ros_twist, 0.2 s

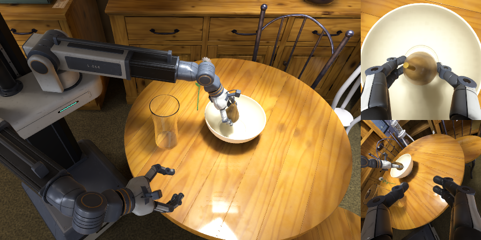R 696 165 1010, 13 85 -51, 78 -40 -48, 50, tips 0 -34 145, 12 33 146, -12 33 147. L 583 593 859, 38 32 -87, 53 -84 -8, 56, tips 0 37 145, 12 -36 147, -12 -37 147. Camera 944 -48 1692, -46 44 -77, 70 72 0

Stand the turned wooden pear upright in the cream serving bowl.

right_twist: {linear: {x: 0.000, y: 0.000, z: 0.000}, angular: {x: 0.00, y: 0.00, z: 0.00}}
right_gripper: {position: 0.050}
right_thumb: {thumb_x: 0.000, thumb_y: 0.000, thumb_z: 0.000}
right_index: {index_x: 0.000, index_y: 0.000, index_z: 0.000}
right_middle: {middle_x: 0.000, middle_y: 0.000, middle_z: 0.000}
left_twist: {linear: {x: 0.012, y: 0.043, z: -0.123}, angular: {x: 0.00, y: 0.00, z: 0.00}}
left_gripper: {position: 0.042}
left_thumb: {thumb_x: 0.000, thumb_y: 0.000, thumb_z: 0.000}
left_index: {index_x: 0.000, index_y: 0.000, index_z: 0.000}
left_middle: {middle_x: 0.000, middle_y: 0.000, middle_z: 0.000}
